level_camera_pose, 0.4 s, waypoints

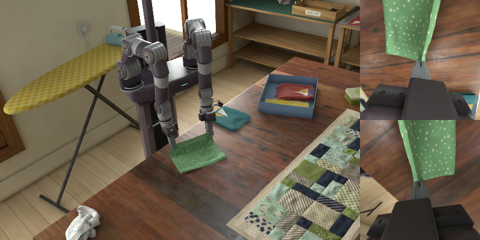R -132 1132 1439, 14 98 -15, 40 -19 -89, 2. L 60 1131 1528, 4 98 -20, -40 20 89, 2. Base. Camera 1214, -5 56 83, 100 9 0
R467783610514598485540481411002 L515783632504598480460520589002 B500500500

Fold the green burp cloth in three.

R471783601525592471536463414000 L519783623508593463461537584000
